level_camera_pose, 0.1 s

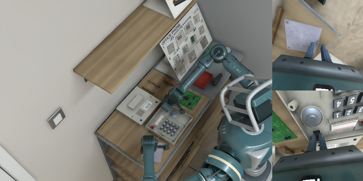R 53 1590 964, -27 94 21, -60 1 -80, 11. L -43 1588 651, 0 100 1, -22 1 -98, 23. Base. Camera 1639, -6 82 57, 100 8 0
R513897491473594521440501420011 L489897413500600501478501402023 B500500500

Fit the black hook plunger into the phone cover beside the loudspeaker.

R513898491473594521440501420007 L489899413
